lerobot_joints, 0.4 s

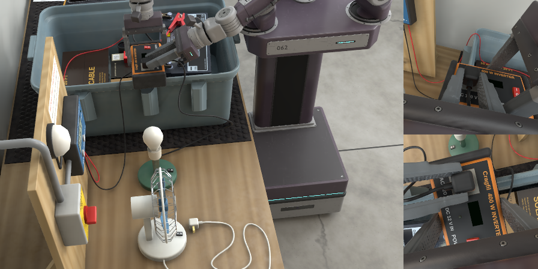R joints 79 22 103 16 53 90, 187 -547 910, 22 0 -97, 2 -100 0, 96. L joints -71 64 50 77 17 96, 235 -536 942, 1 -90 -45, -100 -1 0, 25. Torso joints 566. Camera 1589 -517 2036, -69 6 -72, 11 99 -2
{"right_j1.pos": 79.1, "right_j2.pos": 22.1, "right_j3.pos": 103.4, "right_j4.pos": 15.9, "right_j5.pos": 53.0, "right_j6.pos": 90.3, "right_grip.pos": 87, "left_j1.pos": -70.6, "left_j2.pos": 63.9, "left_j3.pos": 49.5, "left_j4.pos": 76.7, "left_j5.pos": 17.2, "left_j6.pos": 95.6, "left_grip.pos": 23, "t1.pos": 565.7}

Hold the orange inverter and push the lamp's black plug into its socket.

{"right_j1.pos": 79.2, "right_j2.pos": 22.1, "right_j3.pos": 103.2, "right_j4.pos": 16.0, "right_j5.pos": 53.2, "right_j6.pos": 90.8, "right_grip.pos": 78, "left_j1.pos": -70.5, "left_j2.pos": 63.6, "left_j3.pos": 49.7, "left_j4.pos": 76.1, "left_j5.pos": 17.2, "left_j6.pos": 96.2, "left_grip.pos": 36, "t1.pos": 566.0}
